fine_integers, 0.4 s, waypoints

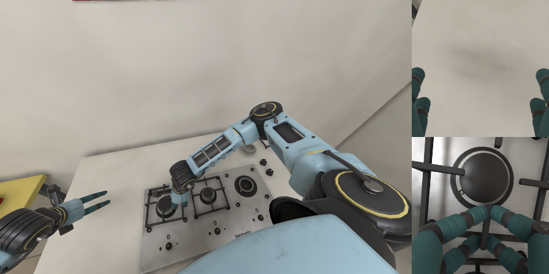R 349 -28 67, 10 21 -97, 98 -17 6, 0, tips 20 0 127, 19 16 130, -19 10 131, -19 -6 130. L 460 271 134, 50 0 -87, 0 -100 0, 112, tips 19 66 131, 19 -66 131, -19 -66 131, -19 66 131. Base. Camera 123 -37 667, 59 -33 -74, -48 -87 0
34929,-2791,6685,-23140,-19541,-3207,0,1960,38,12654,1857,1620,13034,-1857,962,13082,-1857,-615,12985,46022,27073,13423,30329,15,8125,11170,1858,6607,13106,1857,-6607,13105,-1857,-6609,13104,-1857,6609,13104,0,0,0

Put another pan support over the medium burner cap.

34745,-2814,6618,-22775,-20000,-3627,0,1922,1668,11526,1857,-427,12081,-1857,-2085,11133,-1857,2194,11128,46018,27017,13444,30351,33,8105,11170,1858,6612,13103,1857,-6616,13100,-1857,-6616,13100,-1857,6616,13100,32,12,6
